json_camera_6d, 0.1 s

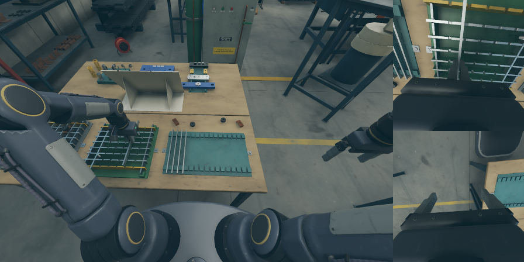R 497 90 511, 0 60 80, -100 -2 2, 110. L -322 46 752, 0 60 80, -100 -3 2, 5. Base. Camera 723, 0 -60 -80
{"right": {"position": [0.497, 0.090, 0.511], "rotation": [-0.029, 0.800, -0.599, -1.000, -0.024, 0.016], "gripper": 0.110}, "left": {"position": [-0.322, 0.046, 0.752], "rotation": [-0.033, 0.802, -0.596, -0.999, -0.026, 0.021], "gripper": 0.005}, "base": [0.000, 0.000, 0.000]}

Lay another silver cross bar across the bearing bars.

{"right": {"position": [0.497, 0.090, 0.511], "rotation": [-0.029, 0.800, -0.600, -1.000, -0.023, 0.017], "gripper": 0.110}, "left": {"position": [-0.374, 0.044, 0.753], "rotation": [-0.032, 0.802, -0.596, -0.999, -0.028, 0.017], "gripper": 0.000}, "base": [0.000, 0.000, 0.000]}
